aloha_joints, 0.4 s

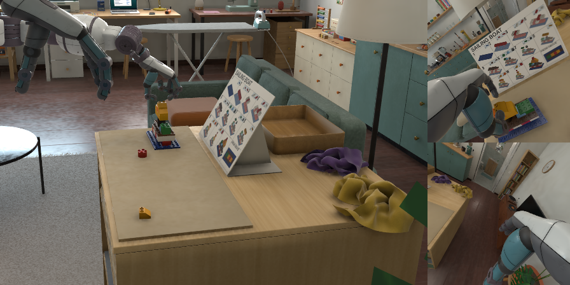R joints 107 66 -47 113 -102 101 -141, 632 -366 486, -1 0 -100, 100 0 -1, 119, tips 21 -14 152, 30 130 154, 6 130 155. L joints 94 84 -75 93 68 -56 34, 694 670 167, -1 0 -100, -94 -33 1, 22, tips 25 -28 133, 27 -86 136, 9 -55 81. Torso joints 492. Base. Camera 909 -1314 736, -1 94 -35, 100 2 2
[1.633, 1.466, -1.306, 1.622, 1.193, -0.979, 0.600, 0.19, 0.025, -0.028, 0.133, 0.027, -0.086, 0.136, 0.009, -0.055, 0.081, 1.876, 1.153, -0.817, 1.971, -1.785, 1.756, -2.455, 1.00, 0.021, -0.014, 0.152, 0.030, 0.130, 0.154, 0.006, 0.130, 0.155, 0.492, 0.000, 0.000, 0.000]

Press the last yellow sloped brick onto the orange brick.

[1.726, 1.450, -1.379, 1.730, 1.270, -0.963, 0.462, 0.19, 0.024, -0.028, 0.133, 0.025, -0.089, 0.135, 0.009, -0.055, 0.091, 1.877, 1.153, -0.817, 1.971, -1.785, 1.756, -2.455, 1.00, 0.021, -0.014, 0.152, 0.030, 0.130, 0.154, 0.006, 0.130, 0.155, 0.491, 0.000, 0.000, 0.000]
